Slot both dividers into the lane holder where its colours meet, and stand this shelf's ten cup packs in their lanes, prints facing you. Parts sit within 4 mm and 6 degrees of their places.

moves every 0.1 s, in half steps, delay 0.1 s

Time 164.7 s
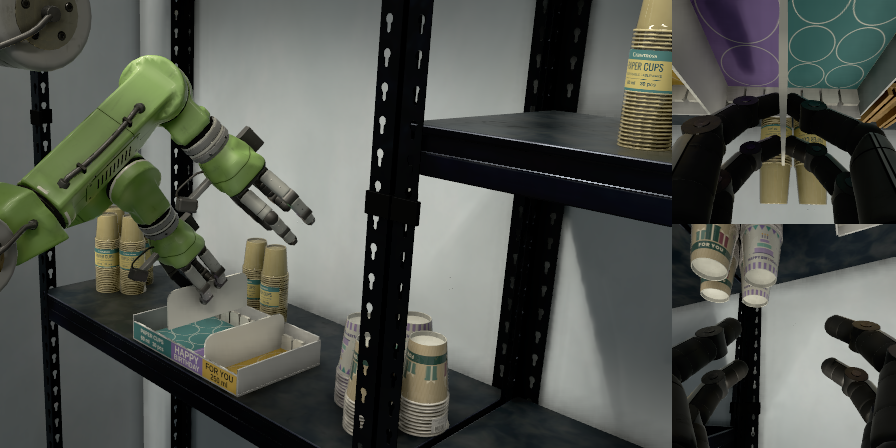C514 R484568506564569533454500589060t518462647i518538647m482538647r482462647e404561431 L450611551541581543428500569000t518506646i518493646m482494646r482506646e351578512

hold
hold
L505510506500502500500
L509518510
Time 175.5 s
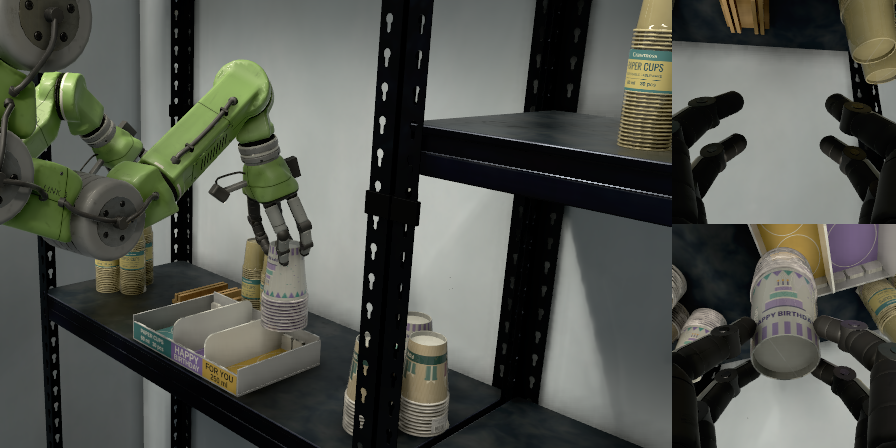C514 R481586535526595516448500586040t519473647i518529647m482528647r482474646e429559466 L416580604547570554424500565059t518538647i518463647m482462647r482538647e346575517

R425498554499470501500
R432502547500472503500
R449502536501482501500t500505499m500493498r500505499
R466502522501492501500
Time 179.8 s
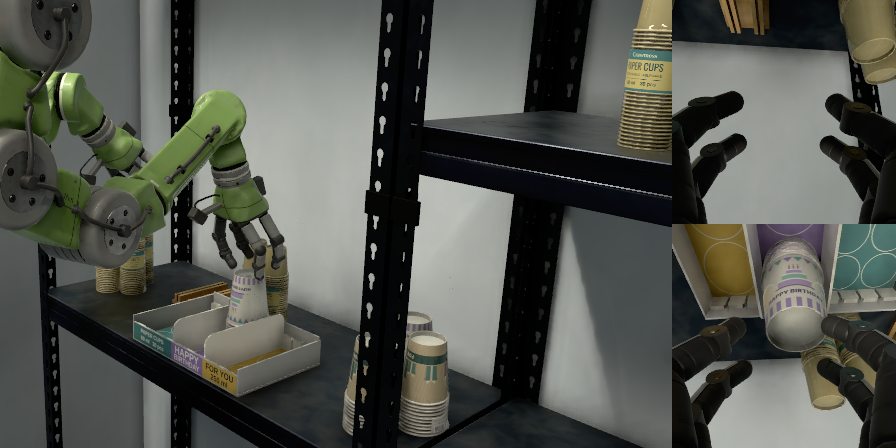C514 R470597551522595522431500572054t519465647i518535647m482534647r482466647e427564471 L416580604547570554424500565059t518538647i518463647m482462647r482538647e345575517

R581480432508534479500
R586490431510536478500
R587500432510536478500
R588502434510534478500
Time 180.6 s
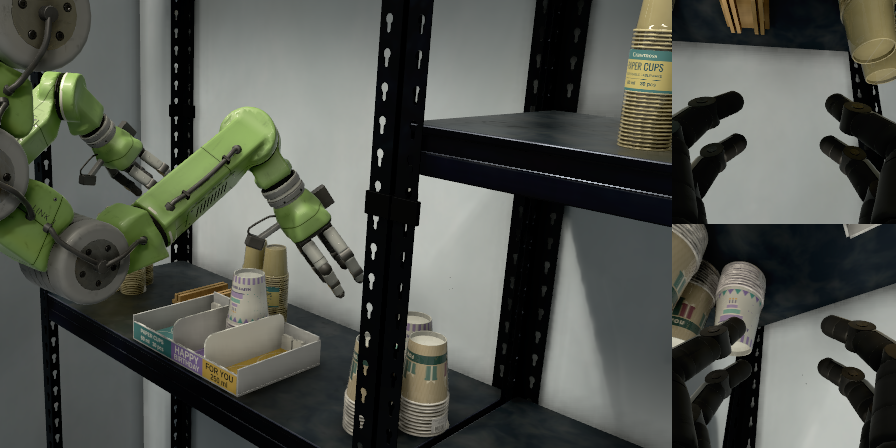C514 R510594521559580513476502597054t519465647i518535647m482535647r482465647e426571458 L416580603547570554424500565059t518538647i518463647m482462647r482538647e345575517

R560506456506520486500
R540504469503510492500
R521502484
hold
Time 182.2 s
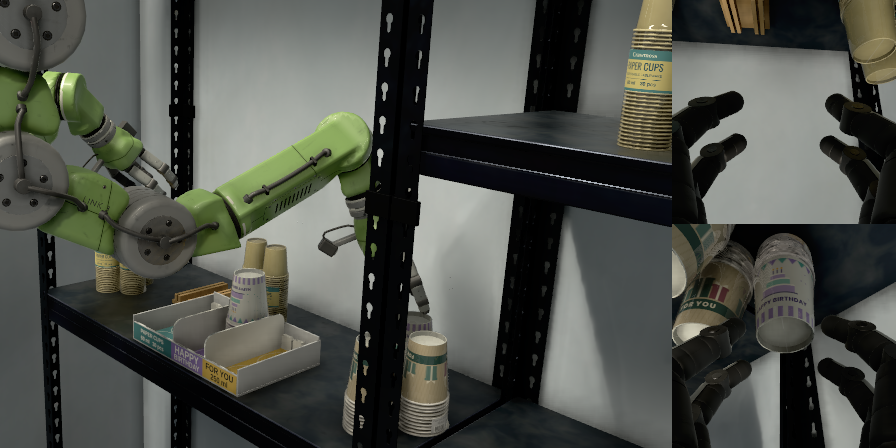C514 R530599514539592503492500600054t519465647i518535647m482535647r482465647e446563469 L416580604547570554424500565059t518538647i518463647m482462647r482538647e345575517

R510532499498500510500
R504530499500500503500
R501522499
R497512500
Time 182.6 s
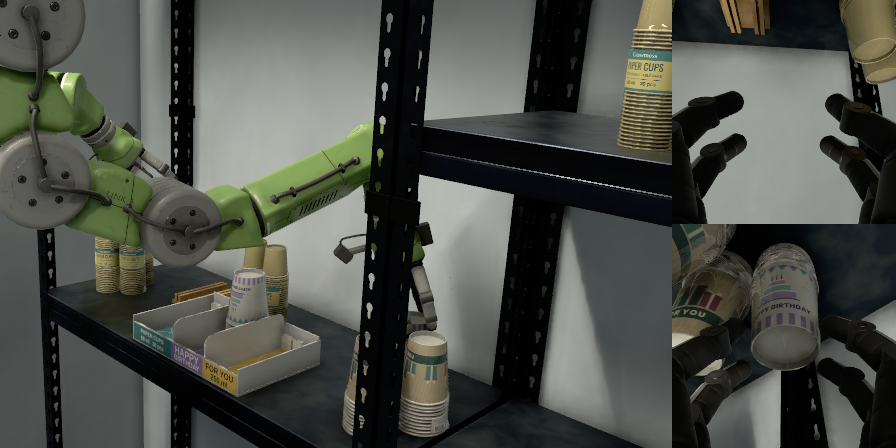C514 R533605514531595502492500600054t519465647i518535647m482535647r482465647e451561471 L416580603547570554424500565059t518538647i518463647m482462647r482538647e345575517

hold
hold
hold
Rt500506500i500495500m500495500r500505500
hold
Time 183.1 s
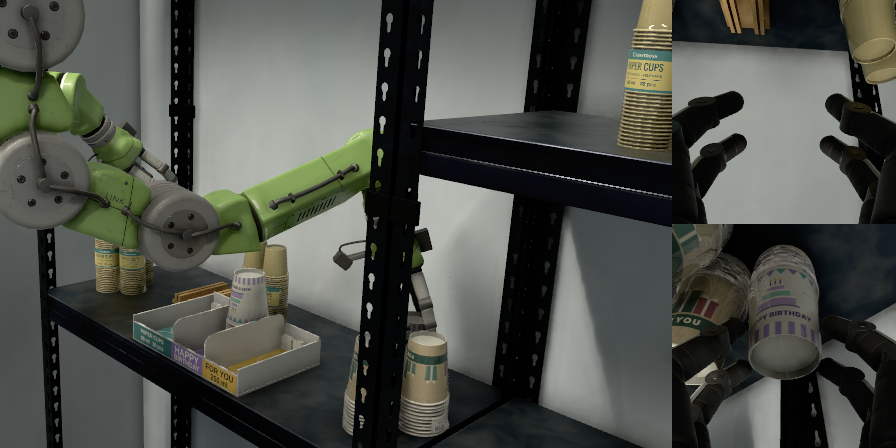C514 R533607514531595503492500600054t519465647i518535647m482535647r482465647e451562471 L416580603547570554424500565059t518538647i518463647m482462647r482538647e345575517

Rt500506500i500494500m500495500r500505500
Ri500494500m500495500r500505500
Rt500501500i500499500m500495500r500505500
Rm500499500r500505500
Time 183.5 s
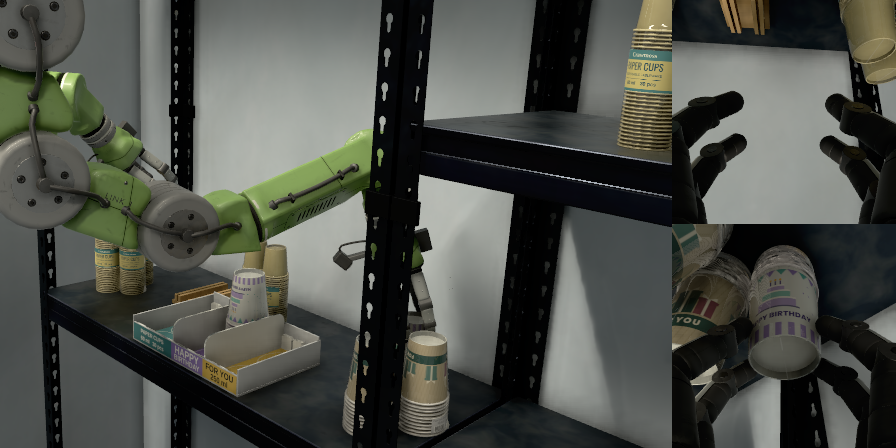C514 R533606514531595503492500600045t519470647i518531647m482529647r482472647e451562471 L416580603547570554424500565059t518538647i518463647m482462647r482538647e345575517

Rt500505499i500494499m500496499r500504499
Rt500507498i500490497m500493498r500506498
Rm500492498
Rt500504499i500493499m500495499r500504499
Rt500505499m500495499
Ri500493499r500505499
Ri500492498m500494499r500506499
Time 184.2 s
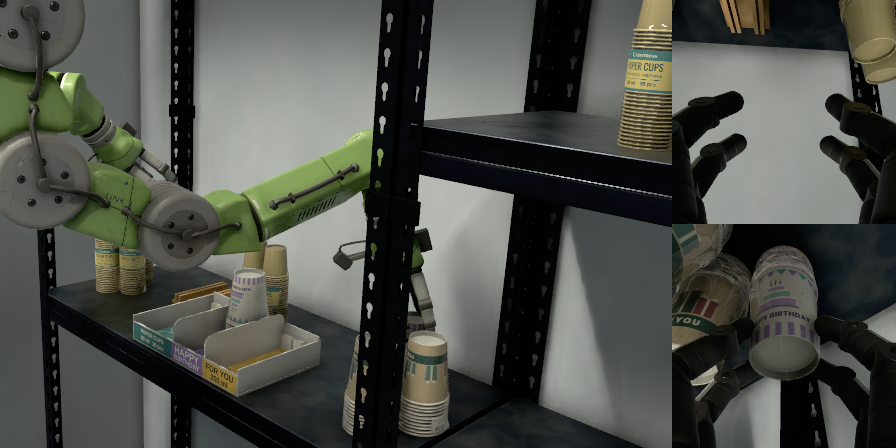C514 R533607514531595503492500600042t519472647i518529647m482528646r482473646e451562471 L416580603547570554424500565059t518538647i518463647m482462647r482538647e345575517

R493490501
R481478503
R459466508500496500500
R430460515500490500500
R410456519499486501500
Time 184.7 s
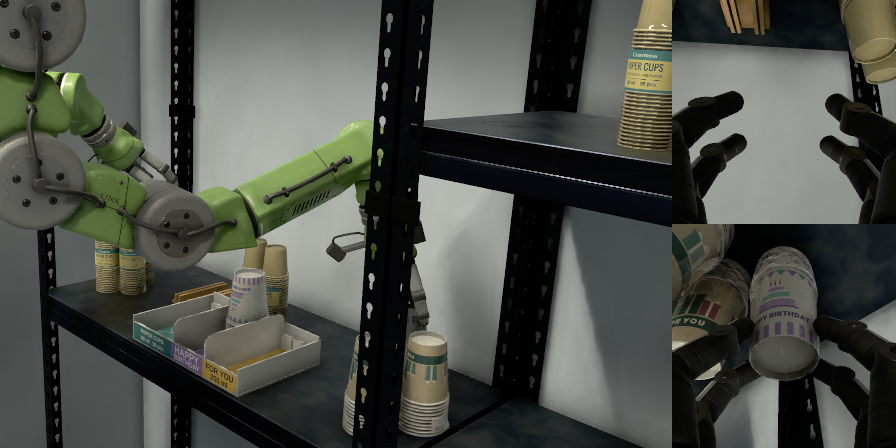C514 R529603515531595503491500600041t519472647i518529647m482527646r482473647e448562470 L416580603547570554424500565059t518538647i518463647m482462647r482538647e345575517

R401456522499482501500
R398460522499480501500
R397464523500478503500
R395468524500478503500
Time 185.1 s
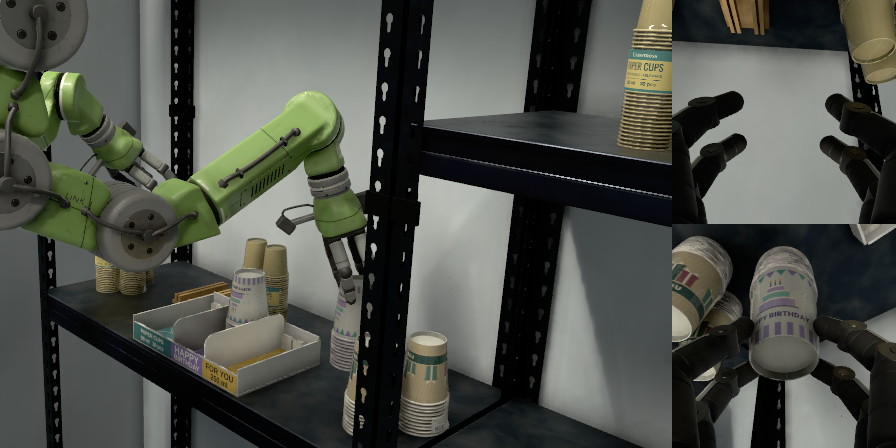C514 R509594520531595506479500598041t519472647i518529647m482527646r482473647e437562467 L416580603547570554424500565059t518538647i518463647m482462647r482538647e345575517

R393470524500478503500
R393476524499478501500
R393480524499478501500
R391486525500478503500
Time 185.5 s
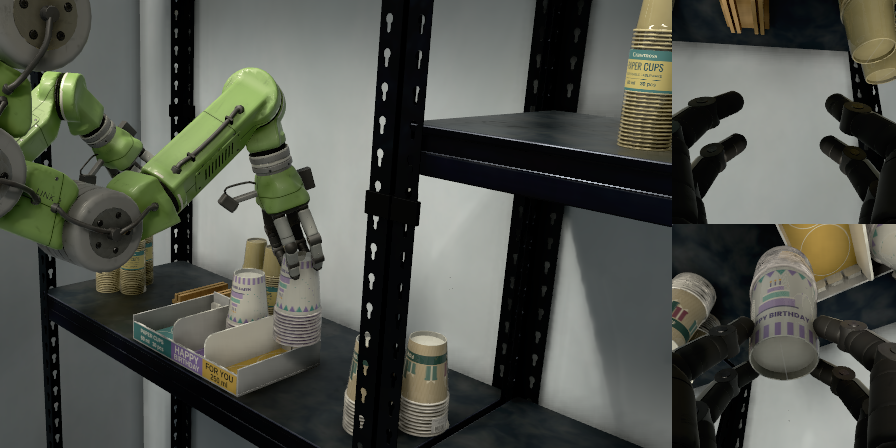C514 R486588526529595511463500593041t519472647i518529647m482527646r482473647e427562463 L416580603547570554424500565059t518538647i518463647m482462647r482538647e345575517

R390490527500478503500
R394494526500478503500
R398500524500478503500
R414502521501484501500
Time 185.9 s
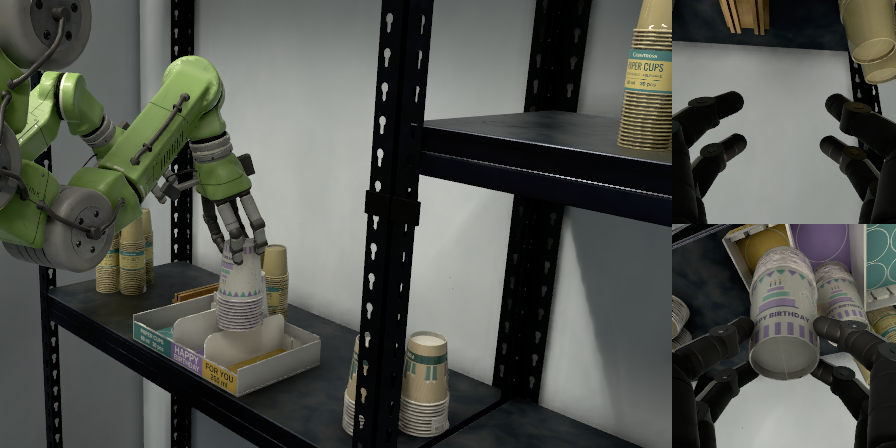C514 R463585531526595515449501586041t519472647i518529647m482527646r482473647e421561459 L416580604547570554424500565059t518538647i518463647m482462647r482538647e346575517

R440502514501492501500
R463502507
R483500502
hold
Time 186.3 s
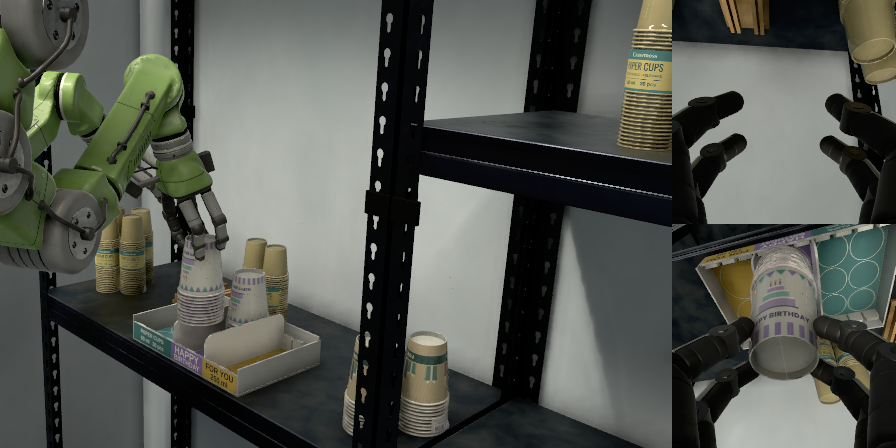C514 R449586535524595517443500582041t519472647i518529647m482527646r482473647e419562458 L416580604547570554424500565059t518538647i518463647m482462647r482538647e346575517

R500498500500498500500
hold
hold
R508508506
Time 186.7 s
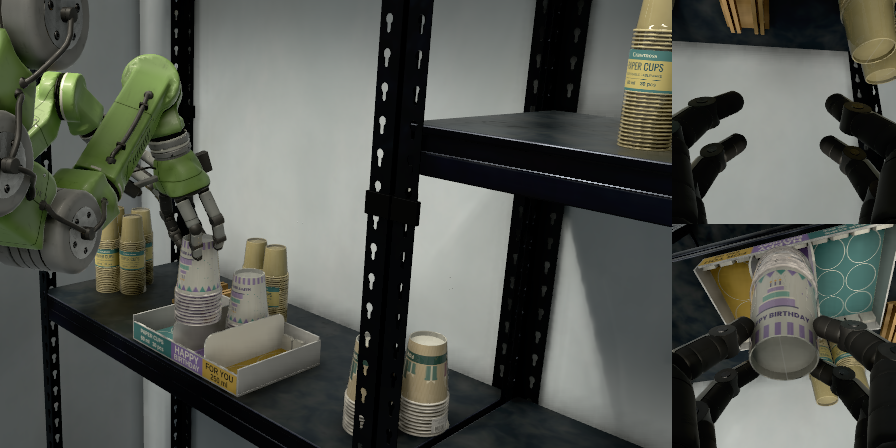C514 R449586535524595517442500581041t519472647i518529647m482527646r482473647e419562458 L416580604547570554424500565059t518538647i518463647m482462647r482538647e346575517

R516518515501502499500
R519524518
R518528516500500497500
R509530510
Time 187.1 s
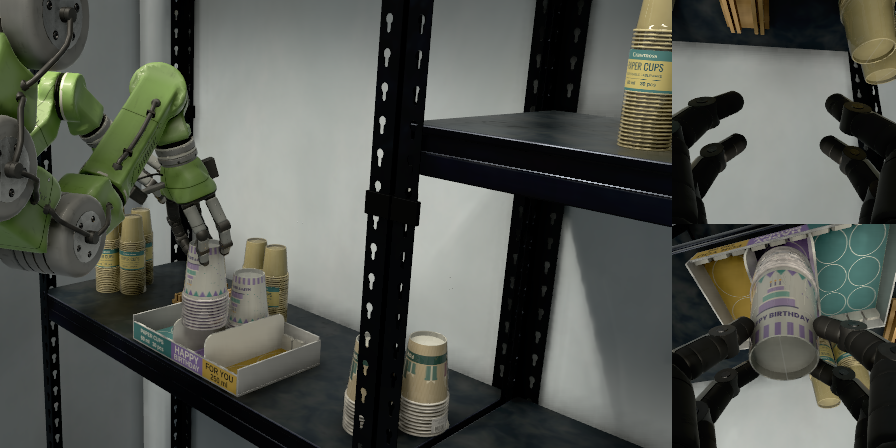C514 R452589538525595517443500582041t519472647i518529647m482527646r482473647e420564460 L416580604547570554424500565059t518538647i518463647m482462647r482538647e346575517

R504528504501500499500
R500524500
R501522499
R500520500
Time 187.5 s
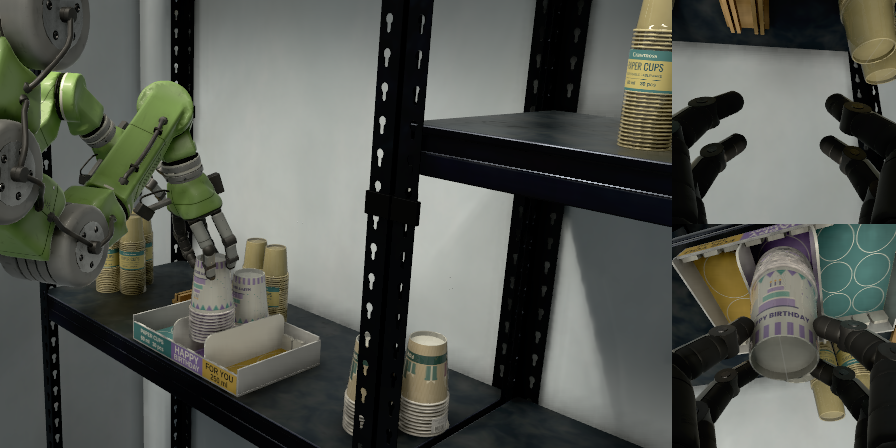C514 R453596540526595517443500582041t519472647i518529647m482527646r482473647e420567460 L416580604547570554424500565059t518538647i518463647m482462647r482538647e345575517

R500520500
R497524497
R497526497
R499526496
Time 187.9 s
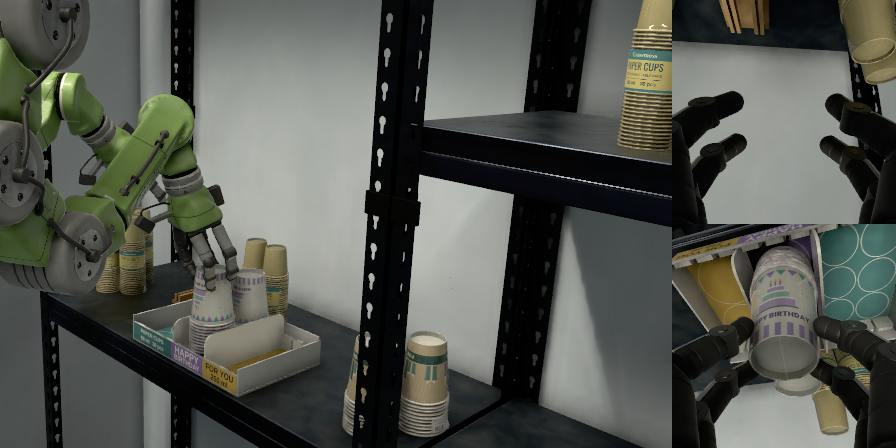C514 R454601540526595518443500582041t519472647i518529647m482527646r482473647e420569459 L416580604547570554424500565059t518538647i518463647m482462647r482538647e346575517

R499522496
R497512497
R499504499
hold
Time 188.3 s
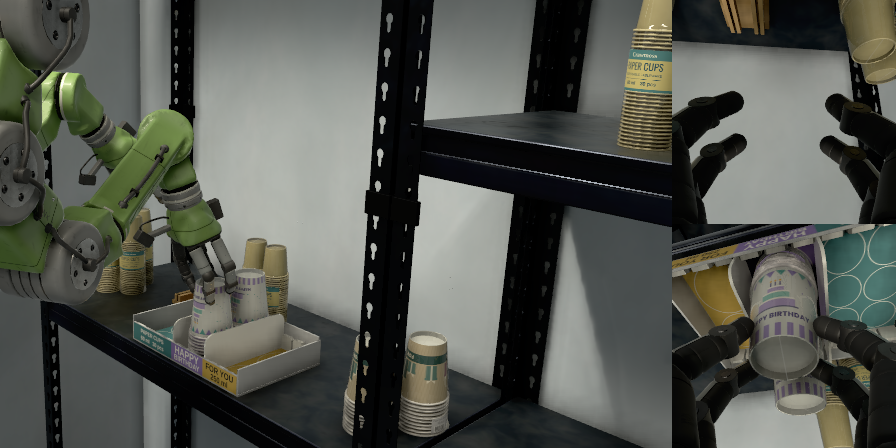C514 R453606540526595518443500582041t519472647i518529646m482527646r482473647e419571458 L416580604547570554424500565059t518538647i518463647m482462647r482538647e346575517

hold
Rt500504499i500495499m500496499r500505499
Rt500501500i500498500m500498500r500502500
Rt500499500i500501500m500501500r500499500
Rt500499500i500501500m500501500r500499500
R499500499t500498500i500502500m500502500r500498500
Rt500497500i500502500m500503500r500497500
Rt500495500i500505500m500506500r500494500
Ri500504500
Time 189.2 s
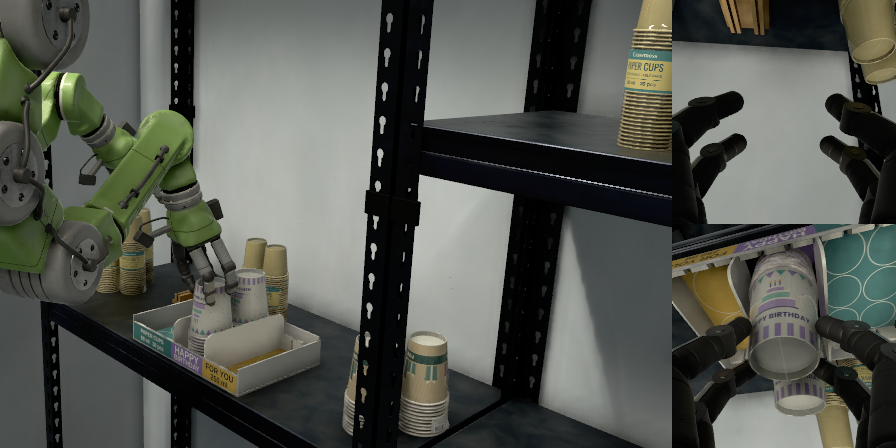C514 R453606540526595518443500582046t519469647i518531647m482530647r482470647e419571458 L416580604547570554424500565059t518538647i518463647m482462647r482538647e346575517

hold
Ri500501500
hold
hold
R499480499
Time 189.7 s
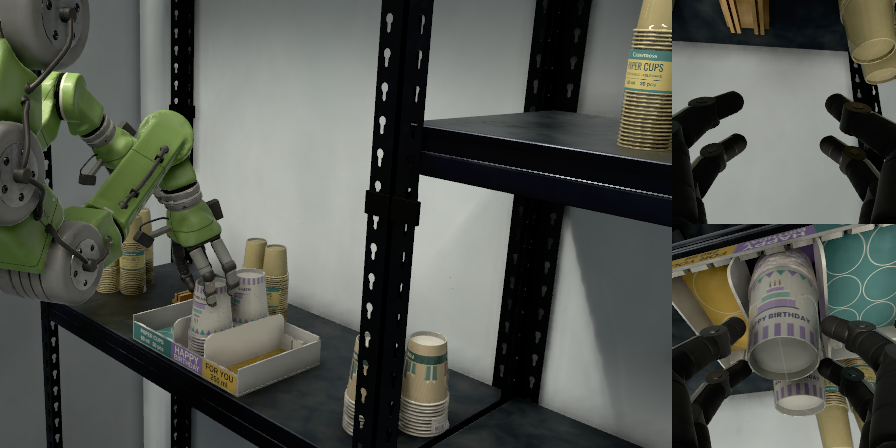C514 R453606540526595518443500582054t519465647i518535647m482535647r482466647e419571458 L416580604547570554424500565059t518538647i518463647m482462647r482538647e346575517

R500462497
R508456488498502504500
R520456477497504511500t499498500i500503500m500503500r500497500
R540460458497514511500t499495500i500505500m500505500r500495500
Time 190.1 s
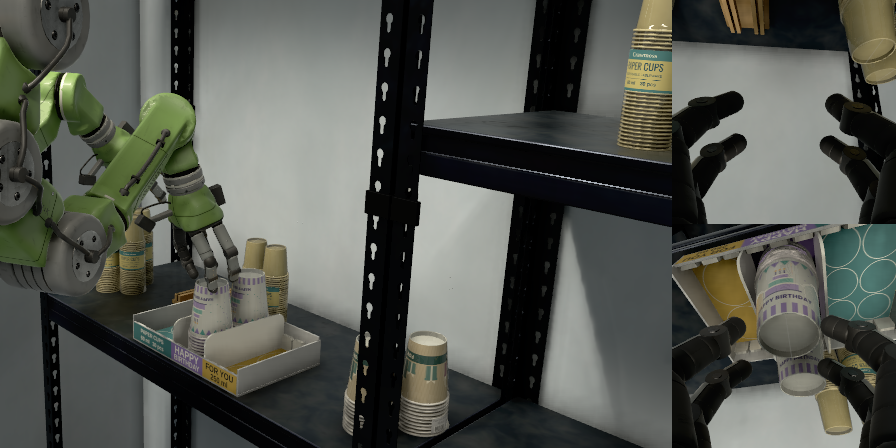C514 R454598538524596517443499582054t519465647i518535647m482535647r482465647e420569459 L416580604547570554424500565059t518538647i518463647m482462647r482538647e346575517

R558466442497524508500r500495500
R569476433496528501500t500497500
R574486430496528496500
R576494429496526490500
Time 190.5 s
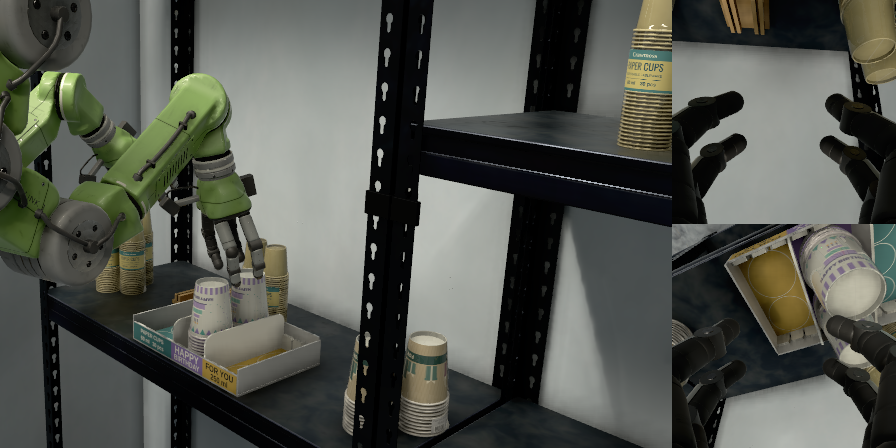C514 R467592526522597511458499591063t518460647i518539647m482539647r482461647e421565458 L416580604547570554424500565059t518538647i518463647m482462647r482538647e345575517

R576500429498524483500
R574506430501524477500
R574508430503524470500e479522465
R576510432505524466500
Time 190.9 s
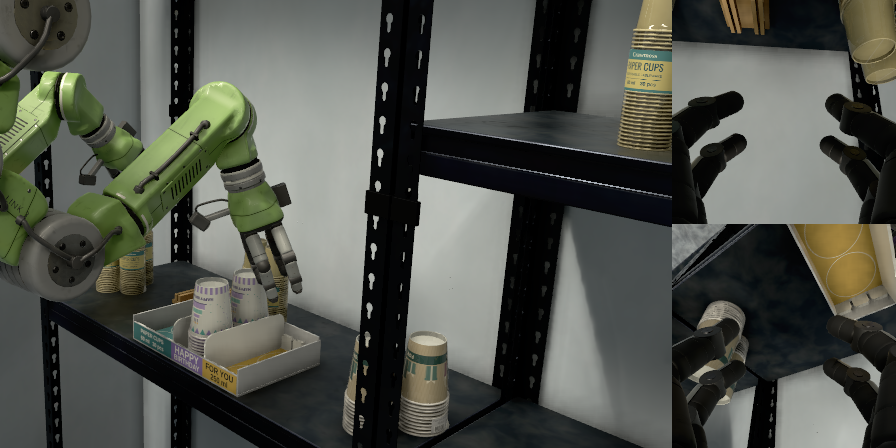C514 R484592511535594507475502597063t518460647i518539647m482539647r482460647e420567453 L416580604547570554424500565059t518538647i518463647m482462647r482538647e345575517

R574510433506522462500
R571510436508520461500
R563510441508518464500
R548508454507512472500
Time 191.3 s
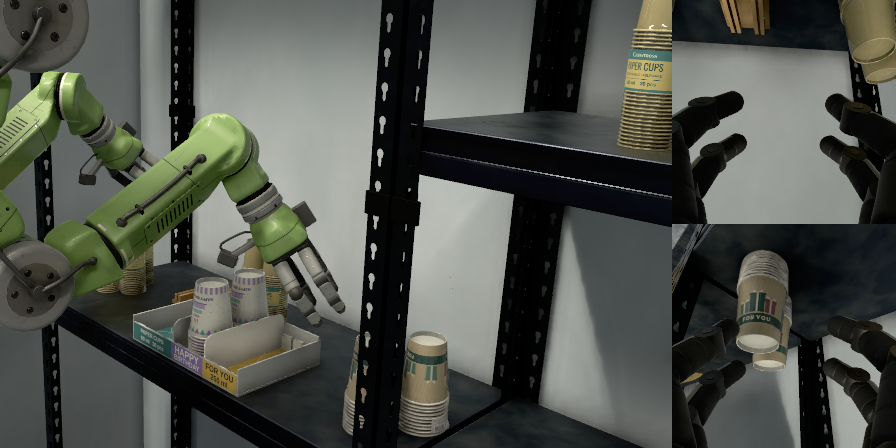C514 R500595497558581504491502600063t518460647i518539647m482539647r482460647e414573445 L416580603547570554424500565059t518538647i518463647m482462647r482538647e346575517

R531504472505506482500
R515502487
R504500496
hold
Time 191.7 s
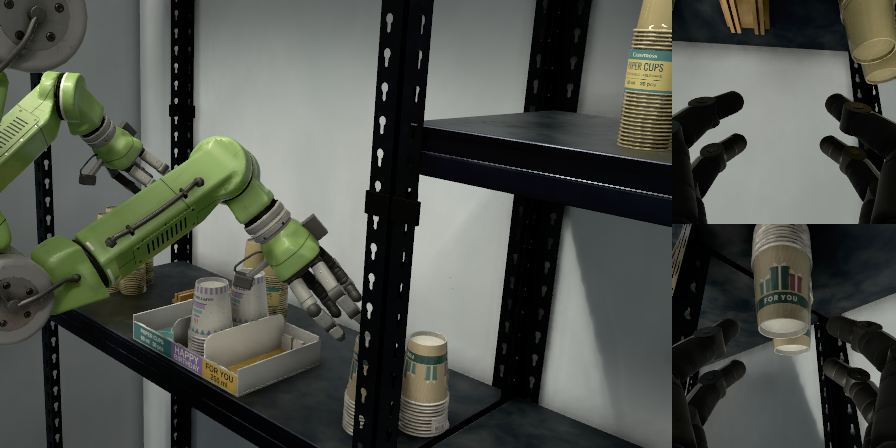C514 R507595492567575503495500600063t518460647i518539647m482539647r482460647e410576442 L416580604547570554424500565059t518538647i518463647m482462647r482538647e346575517

hold
R517504498498498504500
R537510499500494508500
R545518500499492511500
R543526499499494511500
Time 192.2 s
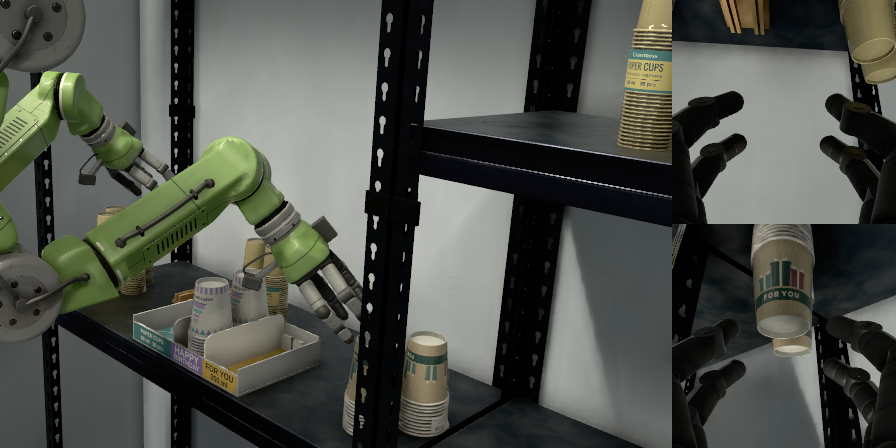C514 R510597492564577504493500600063t518460647i518539647m482539647r482460647e413576445 L416580603547570554424500565059t518538647i518463647m482462647r482538647e346575517

R526536498
R510540499501498501500
R501534499
R499526499
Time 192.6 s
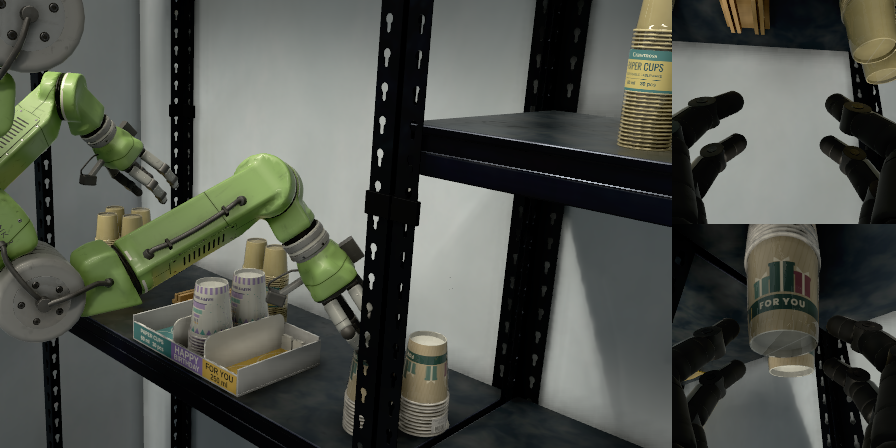C514 R517605492560580506490500599063t518460647i518539647m482539647r482460647e417577448 L416580603547570554424500565059t518538647i518463647m482462647r482538647e346575517

R497514500
hold
R499498499
Rt500503500i500497500m500497500r500503500
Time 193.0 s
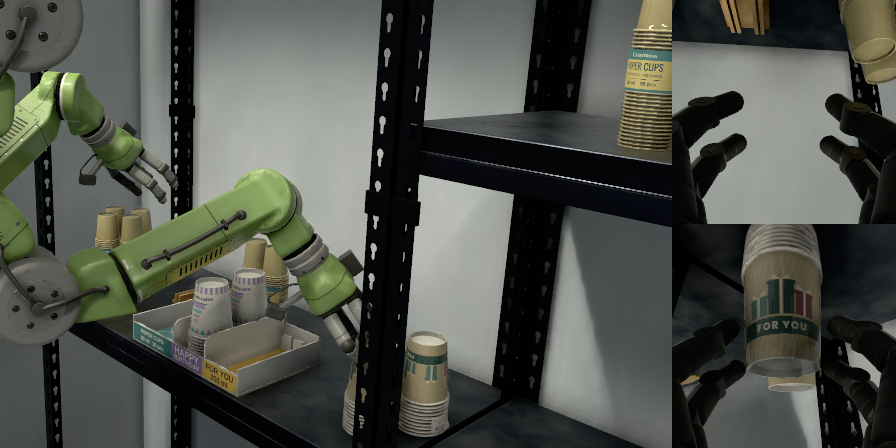C514 R517608492560580506490500599063t518460647i518539647m482539647r482460647e416578448 L416580603547570554424500565059t518538647i518463647m482462647r482538647e346575517

Rt500505500i500495500m500495500r500505500
Rt500505500i500495500m500495500r500505500
Rt500505500i500495500m500495500r500505500
Rt500505500i500495500m500495500r500505500
Rt500506500i500495500m500495500r500505500
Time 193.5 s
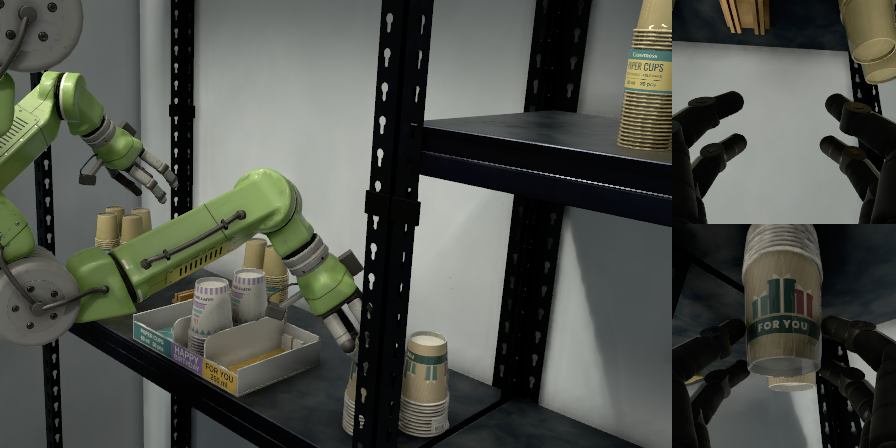C514 R517608492560580506490500599052t518466647i518534647m482534647r482466647e416578448 L416580603547570554424500565059t518538647i518463647m482462647r482538647e346575517

Rt500500499i500499500m500495500r500505500
Rm500495500r500505500
Rm500501500r500505500
Rt500504500i500495499m500497499r500504499
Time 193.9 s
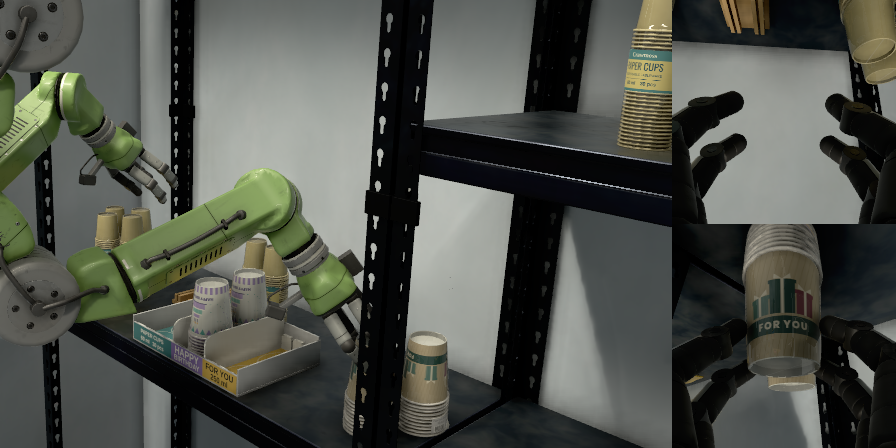C514 R517608492560580506490500599051t518466646i518533647m482530647r482470647e416578448 L416580603547570554424500565059t518538647i518463647m482462647r482538647e346575517

Rt500507499i500492498m500493498r500507498
hold
hold
R491486508
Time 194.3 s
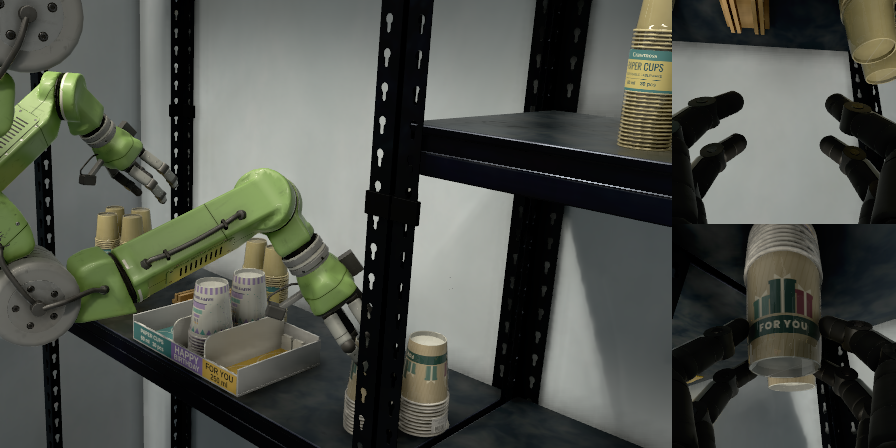C514 R517608492560580506490500599047t518469646i518532646m482529646r482472646e416578448 L416580603547570554424500565059t518538647i518463647m482462647r482538647e346575517

R481472520500498500500
R463464539500486500500
R448460555500472500500
R437460565500464500500
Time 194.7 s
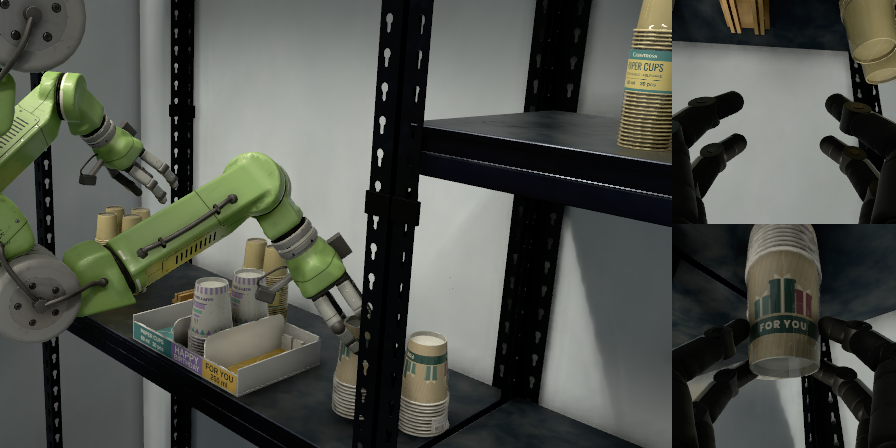C514 R511602498559580510483500599047t518469646i518532646m482528646r482472646e416577447 L416580603547570554424500565059t518538647i518463647m482462647r482538647e346575517

R434462567499462501500
R436464569500462503500
R436466569501462501500
R436468569501460501500
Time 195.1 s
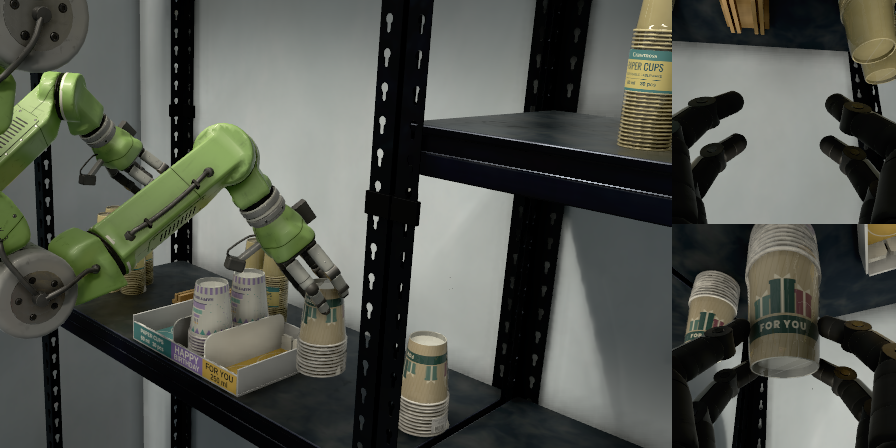C514 R495594515553580527454500589046t518469646i518531646m482528646r482473646e415575446 L416580604547570554424500565059t518538647i518463647m482462647r482538647e346575517

R434472567501460501500e505490506
R437476565501462501500e507490507
R443480559501466501500e508492512
R455486546500476500500e508494512 Le500500500
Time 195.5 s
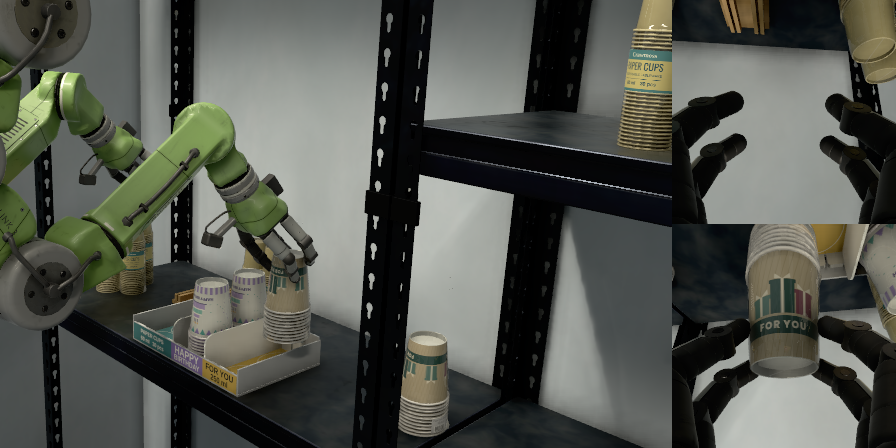C514 R483589528544581539434500575046t518469646i518531646m482528646r482473646e416573447 L416580604547570554424500565059t518538647i518463647m482462647r482538647e345575517

R467490532500488500500
R482494516
R494496503501498501500
R499498499
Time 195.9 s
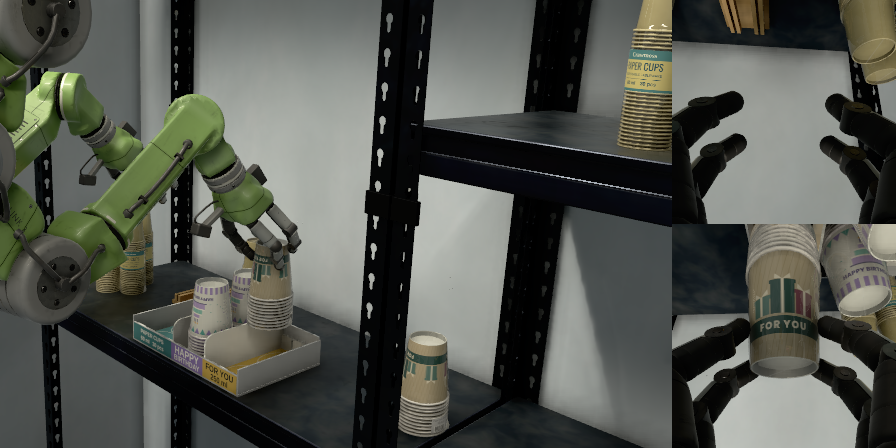C514 R478587534541581542428500569046t518469646i518531646m482528646r482473646e417573449 L416580604547570554424500565059t518538647i518463647m482462647r482538647e345575517

hold
R500502500
R505514506
R512528511500502497500
